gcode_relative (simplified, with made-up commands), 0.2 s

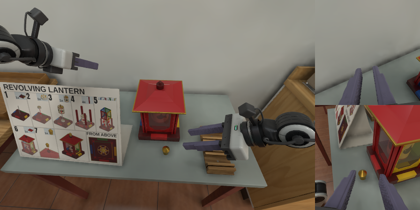R 385 -110 133, 27 71 -65, 90 -43 -10, 51. L 615 254 277, 74 -28 -62, -35 -94 0, 24. Base. Head 0 47. Camera 150 0 550, 69 0 -73, 0 -100 0

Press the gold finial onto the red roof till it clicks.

T1 G91 G1 X0.7 Y28.6 Z-34.2 A-2.6 B-1.7 C3.0 S50.8
